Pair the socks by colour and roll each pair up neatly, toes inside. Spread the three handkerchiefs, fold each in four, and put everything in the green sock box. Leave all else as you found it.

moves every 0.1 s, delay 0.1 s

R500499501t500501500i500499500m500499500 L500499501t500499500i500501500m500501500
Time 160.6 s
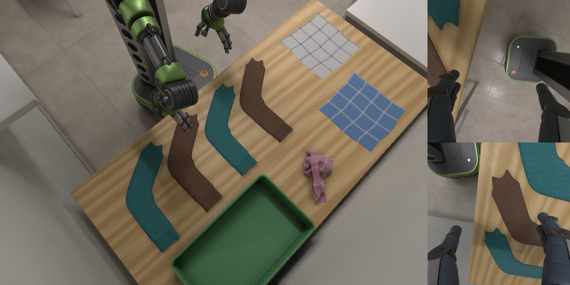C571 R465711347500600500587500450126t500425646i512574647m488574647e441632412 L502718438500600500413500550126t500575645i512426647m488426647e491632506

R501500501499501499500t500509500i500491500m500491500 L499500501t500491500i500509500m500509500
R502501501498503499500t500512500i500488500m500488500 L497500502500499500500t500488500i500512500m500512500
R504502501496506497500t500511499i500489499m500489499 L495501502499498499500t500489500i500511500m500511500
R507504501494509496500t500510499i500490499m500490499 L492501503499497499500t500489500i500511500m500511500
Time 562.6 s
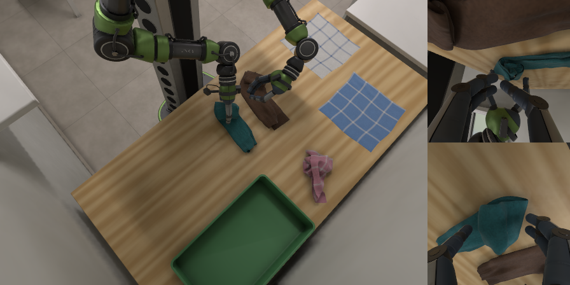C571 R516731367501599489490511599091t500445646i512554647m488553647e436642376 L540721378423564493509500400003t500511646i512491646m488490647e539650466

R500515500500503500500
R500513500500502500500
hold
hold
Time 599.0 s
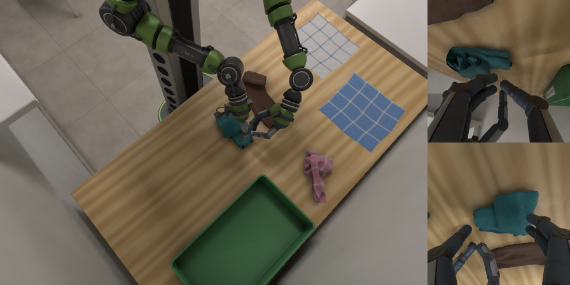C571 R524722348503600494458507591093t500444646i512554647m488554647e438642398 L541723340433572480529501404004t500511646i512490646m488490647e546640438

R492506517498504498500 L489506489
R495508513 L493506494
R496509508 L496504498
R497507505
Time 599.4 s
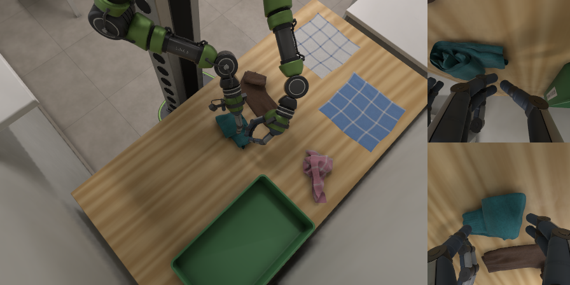C571 R520725354504600491462510592093t500444646i512554647m488554647e433641392 L537726336434572481529500404004t500511646i512490646m488490647e547636431

L499500501
hold
hold
R500500501
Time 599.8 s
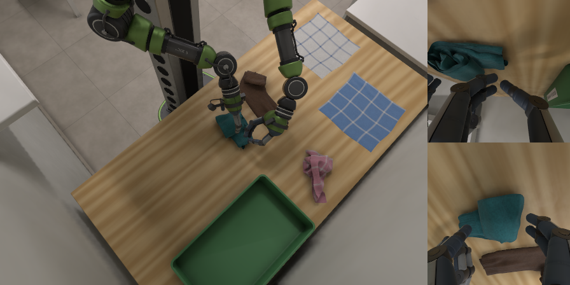C571 R520727355504600491463510592093t500444646i512554647m488554647e433641392 L537726335434572480529500404004t500511646i512490646m488490647e547636431

hold
L499499501
R499500500 L498500500
L496500499
R498501499 L496501498
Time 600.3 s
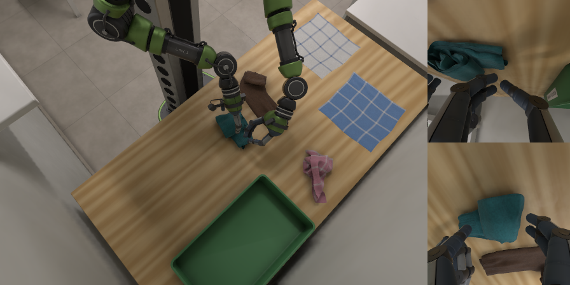C571 R520727354504600491462509592093t500444646i512554647m488554647e433641392 L537726335434572480529500404004t500511646i512490646m488490647e546636430

L496500498
hold
hold
hold
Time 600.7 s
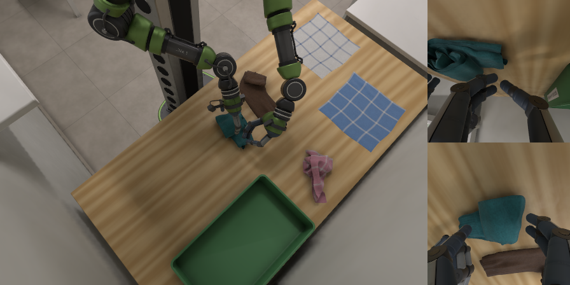C571 R520727354504600491462509592093t500444646i512554647m488554647e433641393 L536727334434572480529500404004t500511646i512490646m488490647e546635429

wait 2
R500500501 L500500501
R500505501e500505499 L500505501e500505500
R500513501e500513499 L500513501e500513500
R500521501e500522499 L500521501e500522501
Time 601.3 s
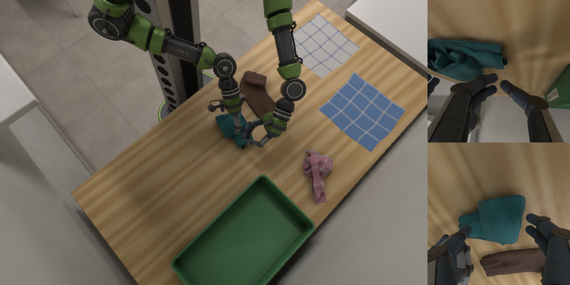C571 R520728354504600491462509592094t500444646i512554647m488554647e433641392 L536727334434572480529500404004t500511646i512490646m488490647e547635428

R500524501e499525499 L500524501e500527501
R500521501e499523499 L500522501e500524501
R500514501e499515500 L500514501e500516501
hold
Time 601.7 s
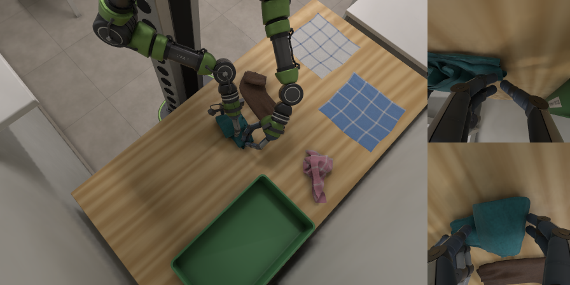C571 R520736354504600491462510592094t500444646i512554647m488554647e433650392 L536736334434572480529500404004t500511646i512490646m488490647e546644428

hold
R499500501
hold
hold
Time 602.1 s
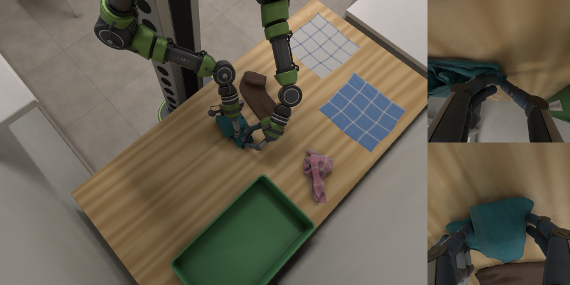C571 R520737354504600491462509592094t500444646i512555647m488554647e433650393 L536736334434572480529500404004t500511646i512490646m488490647e547645428

hold
hold
Li500500501
hold
hold
hold
hold
hold
hold
hold
hold
hold
Li500500499
hold
hold
Li500499500
hold
hold
Li500499501
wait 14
Li500500501
hold
hold
hold
Li500499500
hold
hold
Li500499500
hold
hold
Li500499500
hold
hold
hold
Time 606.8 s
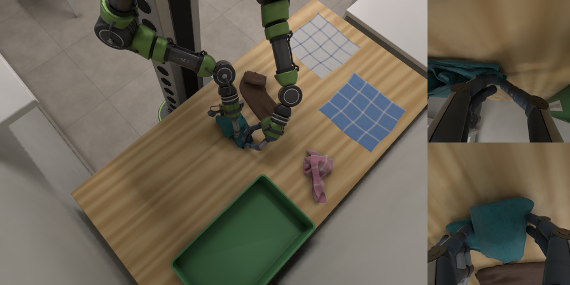C571 R520737354504600491462509592094t500444646i512555647m488554647e433650393 L536736334434572480529500404004t500511646i512490647m488490647e547645428

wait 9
Li500499501
hold
hold
hold
hold
hold
R500499502t500505500i500496500m500496500 L499500501
R499499503t500512500i500489500m500489500 L499501501
Rt500512500i500489500m500489500 Li500499500
R499500503t500512500i500489500m500489500
R499500503t500512500i500488500m500489500
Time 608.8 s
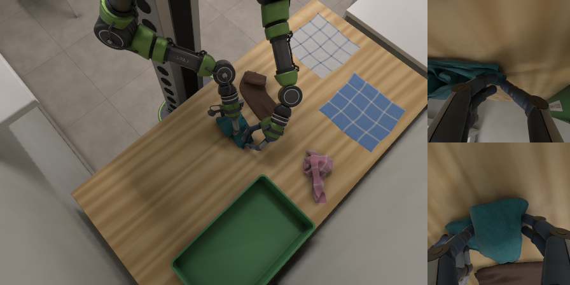C571 R520737354504600491462509592073t500455646i512545647m488545647e433650392 L536737334434572480529500404004t500511646i512490647m488490647e547644428

R499500504t500512500i500488500m500488500
R499499504t500512500i500488500m500488500
Rt500512500i500488500m500488500
R499499503t500513500i500488500m500487500 L499500502
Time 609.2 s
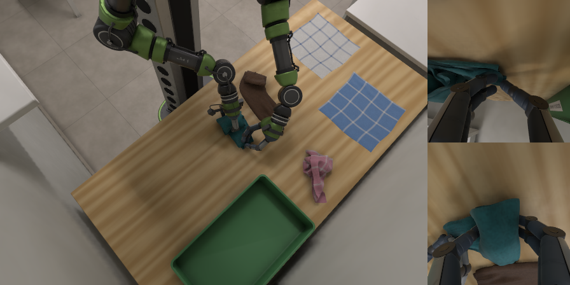C571 R519737355504600491462510592046t500469646i512532647m488532647e432650391 L536737334434572480529500404004t500511646i512490646m488490647e547644428

R499499503t500511500i500487500m500487500
R499500504t500506500i500494500m500494500
Rt500504499i500494499m500495499 Li500500501
R499500503t500510496i500493497m500492497
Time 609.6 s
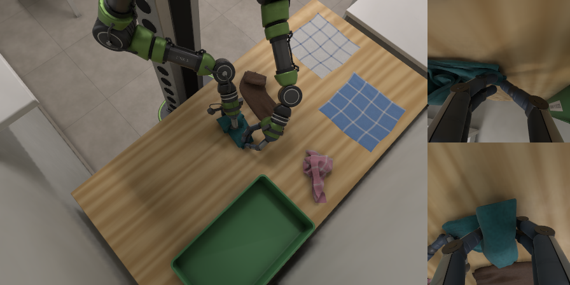C571 R519737356504600491463510592023t500480646i512520647m488520647e432650390 L536737334434572480529500404004t500511646i512490646m488490647e547644428

R499499503t500517493i500487495m500486495
R499499504t500516494
Rt500510496i500492498m500492497
R499500503t500508498i500494499m500493498
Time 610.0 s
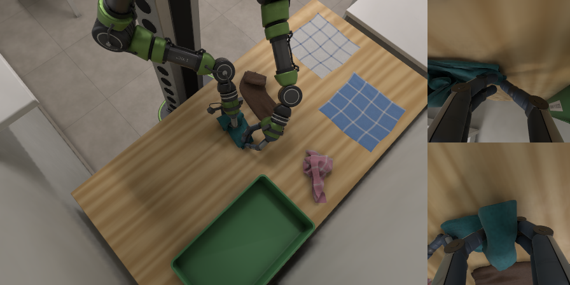C571 R519737357504600491462510592012t500487643i512516645m488515645e432650390 L536737334434572480529500404003t500511646i512490647m488490647e547644428

R499500503t500506498i500495499m500495498 Li500499500
Rt500505499i500496499m500496499
R500499504t500504499i500497499m500497499
Rt500502500i500498500m500497500
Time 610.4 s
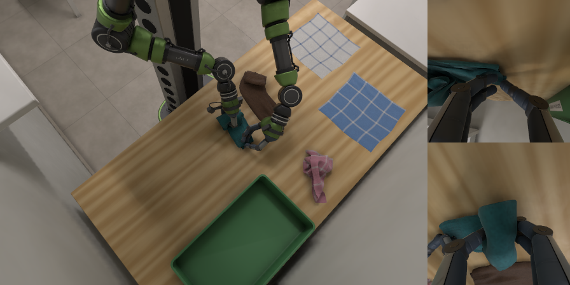C571 R519737357504600491463509592013t500485644i512516646m488516646e431650389 L536737334434572481529500404003t500511646i512490646m488490647e547644428

R499499504t500502500i500499500m500498500
Rt500501500i500499500m500498500
R499500503m500498500
R499500503t500501500i500499500
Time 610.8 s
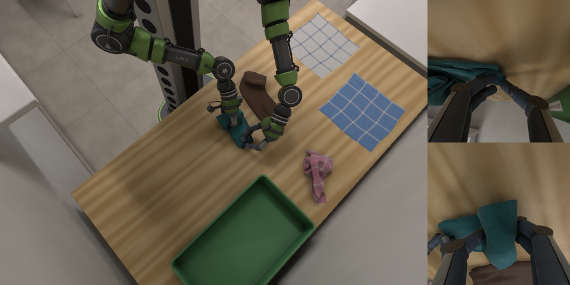C571 R519737358504600491462510592016t500484645i512517646m488517647e431650388 L536737334434572480529500404004t500511646i512490646m488490647e547644428

R499500504m500499500
hold
R499499503
hold
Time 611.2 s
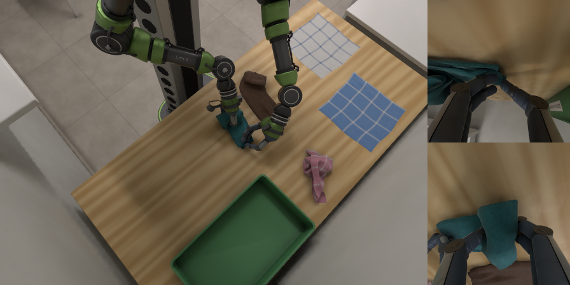C571 R519737359504600491462510592017t500483646i512518647m488517647e431650387 L536737334434572480529500404004t500511646i512490646m488490647e547644428

hold
Ri500499500 Li500499501
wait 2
R501500501499498500500t500498500i500501500m500501500 L502496502
R503501501499496500500t500487501i500512501m500512501 L504491504499499501500
R503501500t500475500i500523500m500524500 L509484506
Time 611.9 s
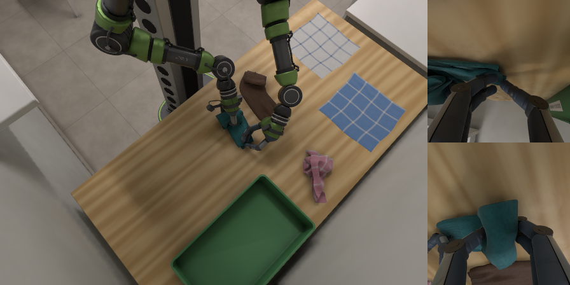C571 R519737359504600491462510592018t500483646i512518647m488518647e431650387 L536736334434572481529500404004t500511646i512490647m488490647e547644428

R503500499499498500500t500474499i500525499m500525499 L512479509
R502499498m500518499 L516476512
R502499497m500509499 L518476516500499500500i500501499
R502498496 L519477518
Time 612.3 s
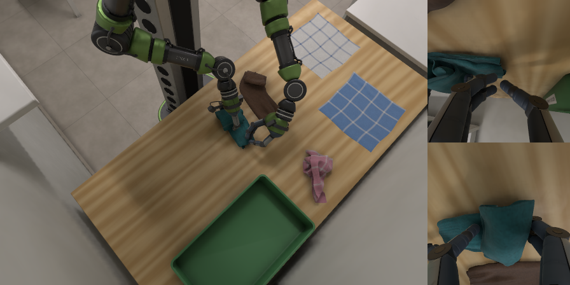C571 R520737358504599490459511591072t500455645i512544647m488544647e431650387 L540730337434572479530500404004t500511646i512489647m488490647e546651439

R502498496 L518480520500498501500
R503497495 L517484522498496504500
R503497495 L515488523497494507500
R503496494 L514491524496492508500
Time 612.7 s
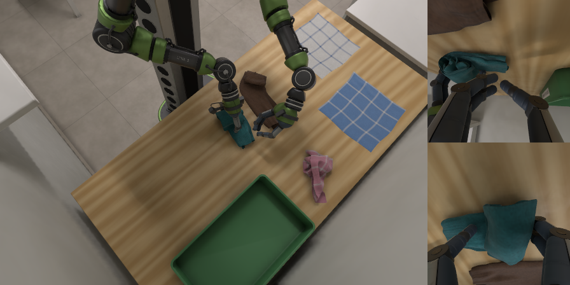C571 R520737357504599490459511591075t500453645i512546646m488546647e432650389 L546724342433571477532500405003t500511646i512490646m488490647e545654446

R503496494 L512493522497492508500
R503495494 L509495519497493507500
R503495494 L507497515498495505500
R503495493 L504499509499497503500
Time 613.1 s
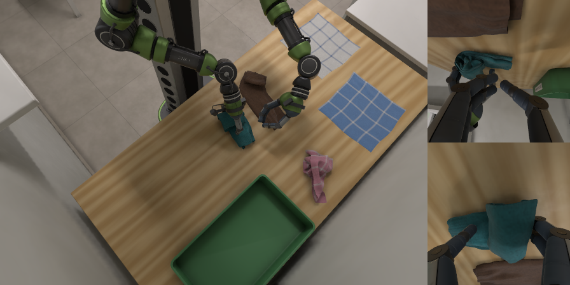C571 R522736354504599490459511591075t500453645i512546646m488546647e433651391 L551721350430564469540500409003t500511646i512490646m488490647e544657455

R503495492 L502500505
R503494492
R504494492
R504494492
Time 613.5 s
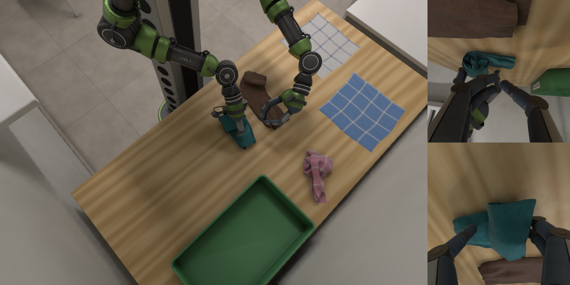C571 R523734351504599490459511591075t500453645i512546646m488546647e435651394 L552721352429562466543500410003t500511646i512490646m488490647e543657457

R504494491
R504494491
R504494492
R503494493
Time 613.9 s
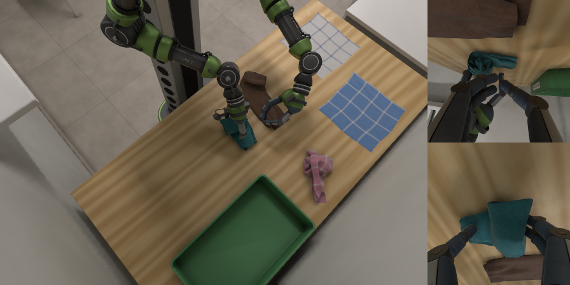C571 R524732348504599490459511591075t500453645i512546646m488546647e437652396 L552721352429562466543500410003t500511646i512490646m488490647e543657457

R503495494
R503495494
R503496494
R503496493
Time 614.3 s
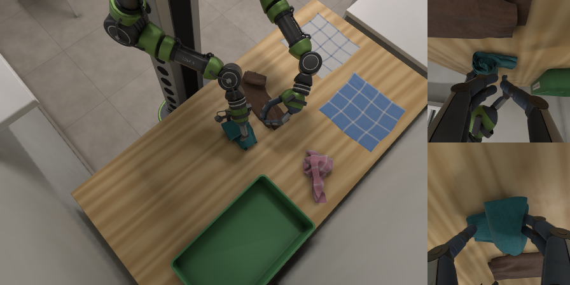C571 R526730346504599490459511591075t500453645i512546646m488546647e439653397 L552721352429562466543500410003t500511646i512490646m488490647e543657457

R503496493
R503496493
R503497493
R502498495
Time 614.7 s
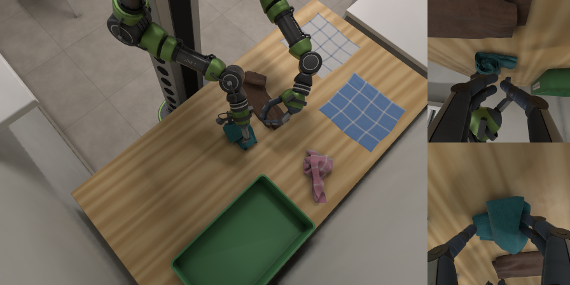C571 R527729343504599490459511591075t500453645i512546646m488546647e442653398 L552721352429562466543500410003t500511646i512490646m488490647e543657457

hold
R500499500
L499499501
hold
hold
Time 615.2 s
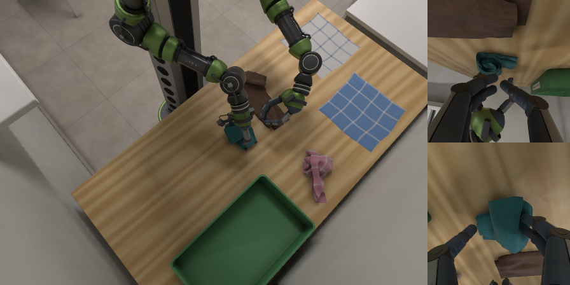C571 R528729342504599490459511591075t500453645i512546646m488546647e442654398 L552721352429562466543500410003t500511646i512490646m488490647e543657457

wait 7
R501499505499498499500t500497500i500503500m500503500
R502498508498496498500t500488500i500511500m500511500
R501498510496496497500t500484500i500516500m500516500
R499498509496498497500
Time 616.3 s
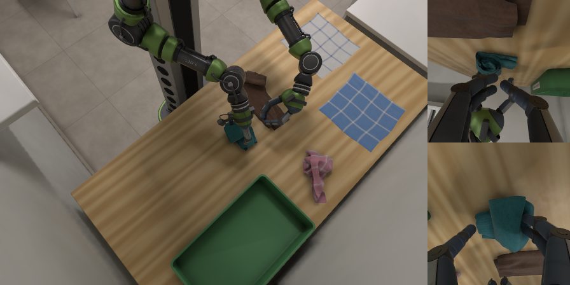C571 R528729343505599489457512589089t500446645i512552647m488552647e440653398 L552721352429562466543500410003t500511646i512490646m488490647e543657457

R497499508496499498500
R497500507496500498500t500498500i500502500
R497502506496500498500
R497503505496500498500
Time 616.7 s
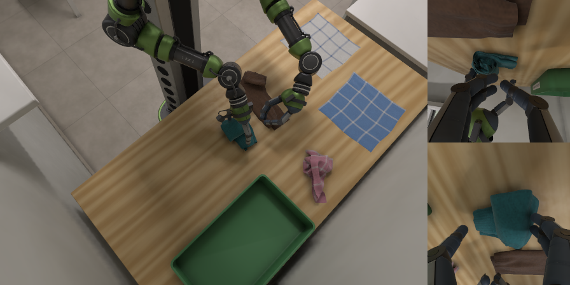C571 R528729345508598485456517588108t500437645i512562647m488562647e437652396 L552721352429562466543500410003t500511646i512490646m488490647e543657457

R498504504496500498500
R499505503496500498500
R500507501
R500509500
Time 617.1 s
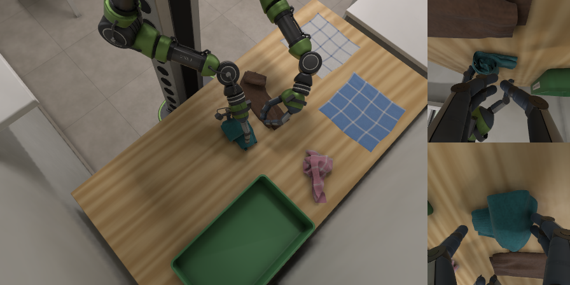C571 R527730346510597480457523587108t500437645i512562647m488562647e435651394 L552721352429562466543500410003t500511646i512490646m488490647e543657457

R501509499
R501509499
R501507498
R501505497501500500500
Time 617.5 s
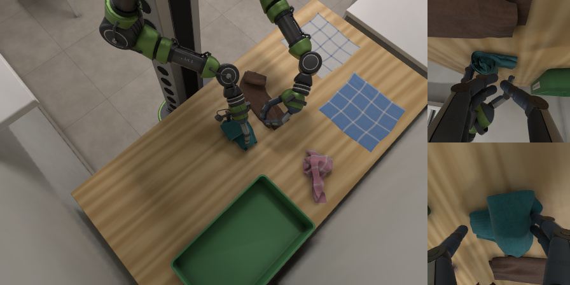C571 R528733346511597479457524587108t500437645i512562647m488562647e436652393 L552721352429562466543500410003t500511646i512490646m488490647e543657457

R500503497
hold
hold
Rm500499500
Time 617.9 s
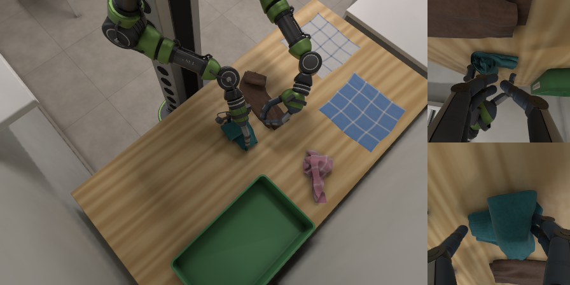C571 R528735345511597480457523587108t500437645i512562647m488562647e438652395 L552721352429562466543500410003t500511646i512490646m488490647e543657457

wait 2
R500500500t500509500i500492500m500492500
R501500498499499501500t500513500i500488500m500488500
R502500497t500512500i500488500m500488500
R502499496500499501500t500504500i500497500m500497500
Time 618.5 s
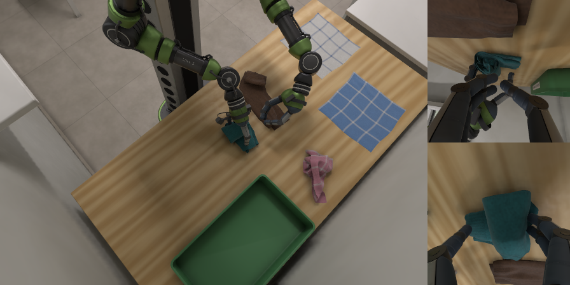C571 R528735344510597480456523587087t500448645i512552647m488552647e438653395 L552721352429562466543500410003t500511646i512490646m488490647e543657457

R502498496t500513500i500490500m500490500
R502498496501500500500t500504500i500497500m500497500
R502497497t500511500i500491500m500491500
R501496497t500495500i500501500m500502500
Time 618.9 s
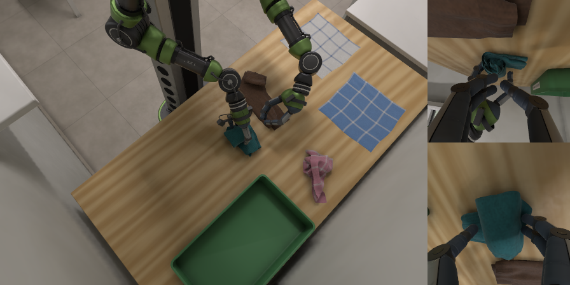C571 R529734342510598481456522587073t500456646i512546647m488546647e440653396 L552721352429562466543500410003t500511646i512490646m488490647e543657457

R501495497501500500500
R501495497
R502494495
R502494494
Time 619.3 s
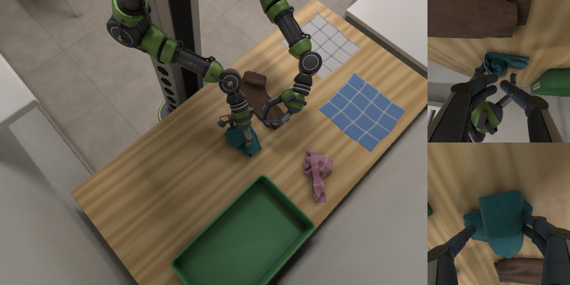C571 R530733341510598482456521587079t500451646i512547647m488548647e441653397 L552721352429562466543500410003t500511646i512490646m488490647e543657457

R503494493500500501500
R503494493
R504494493501500501500
R504493493
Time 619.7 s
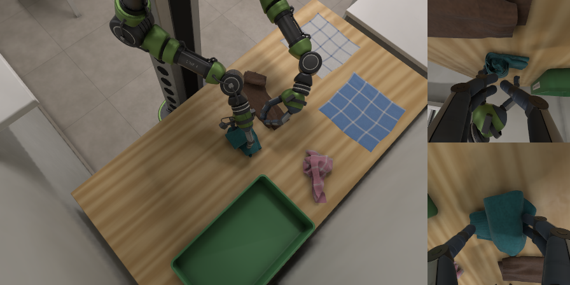C571 R531731339509598482455520587080t500451646i512548647m488548647e443654397 L552721352429562466543500410003t500511646i512490646m488490647e543657457

R504494492
R503495493
R503495493501500500500
R503495492
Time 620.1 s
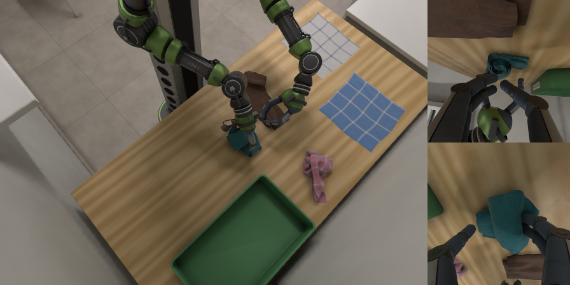C571 R532729336508598483455519587080t500451646i512548647m488548647e446655398 L552721352429562466543500410003t500511646i512490646m488490647e543657457

R504496492
R504497492
hold
R501498498
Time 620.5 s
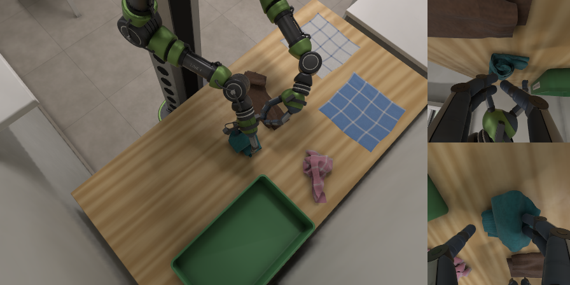C571 R534728333508598484455518588080t500451646i512548647m488548647e448656398 L552721352429562466543500410003t500511646i512490646m488490647e543657457

hold
hold
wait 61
R499500501501500501500t500499500i500501500m500501500
R500500501502500501500t500491500i500509500m500509500
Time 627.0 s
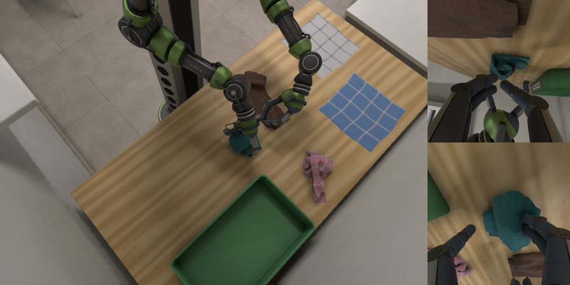C571 R534728333508598484455518588080t500451646i512548647m488548647e448656398 L552721352429562466543500410003t500511646i512490646m488490647e543657457

R500501501503500502500
R501502500505500502500i500507500
R501503500506499504500
R502504499508499504500
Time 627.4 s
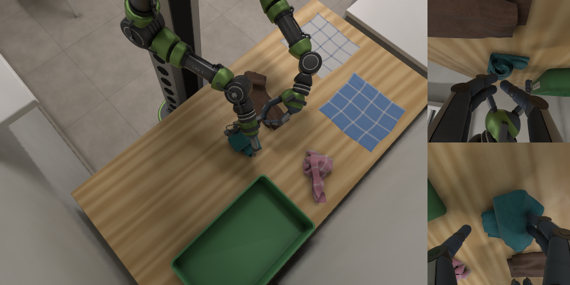C571 R534729333506599489455512588097t500442646i512556647m488557647e451657398 L552721352429562466543500410003t500511646i512490646m488490647e543657457

R502505500508499505500
R502505499509499505500
R501506500509499505500
R502505500509499505500
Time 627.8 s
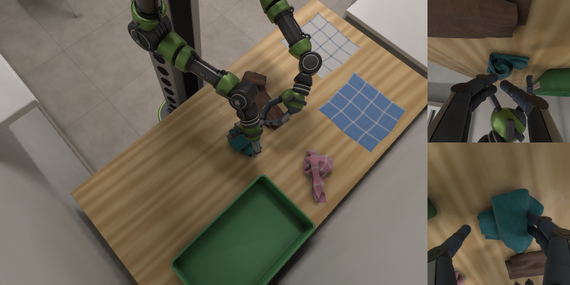C571 R535731332500600499453500588097t500442646i512556647m488557647e456658396 L552721352429562466543500410003t500511646i512490646m488490647e543657457

R502506500509499505500
R502506500509499505500
R501507500509499505500
R501506500509499504500
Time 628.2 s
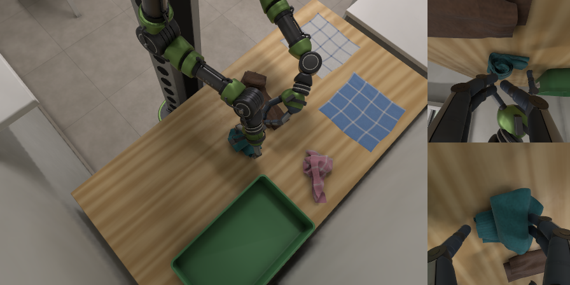C571 R535733332495599509453490587097t500442646i512557647m488557647e461659394 L552721352429562466543500410003t500511646i512490646m488490647e543657457

R501506500508499504500
R501505500507499504500
R501503501505500503500
R500502501503500502500
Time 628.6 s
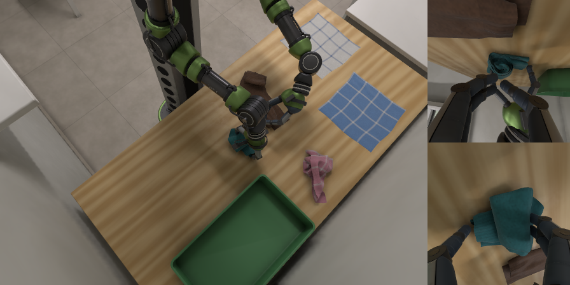C571 R535735332490598518452479585097t500442646i512557647m488557647e466660391 L552721352429562466543500410003t500511646i512490646m488490647e543657457

hold
hold
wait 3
Rt500501500m500499500
R501498499501500500500t500509500i500491500m500491500
